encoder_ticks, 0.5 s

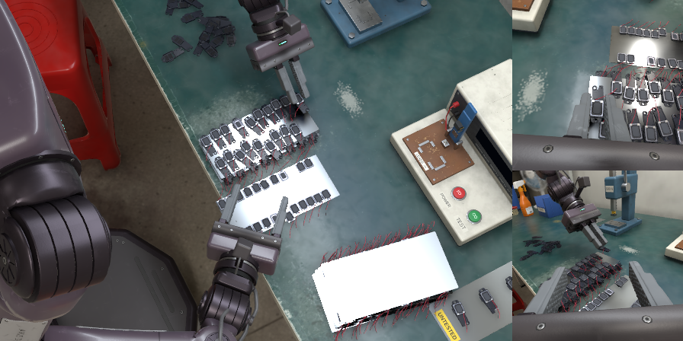R joints -27 -4 24 100 -71 3 167, 381 -124 145, 67 72 -17, 73 -68 0, 70. L joints 57 23 -90 46 -40 33 -155, 560 61 59, 3 -74 -67, -100 -4 0, 14. Torso joints 824. Camera 124 -583 1437, 20 36 -91, 89 -46 1
1739,2000,2320,3184,1246,2077,3943,70,2695,2315,1021,2568,1592,2420,281,14,824

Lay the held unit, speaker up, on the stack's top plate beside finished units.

1739,1999,2320,3184,1246,2077,3943,70,2684,2248,1004,2493,1618,2436,284,12,824
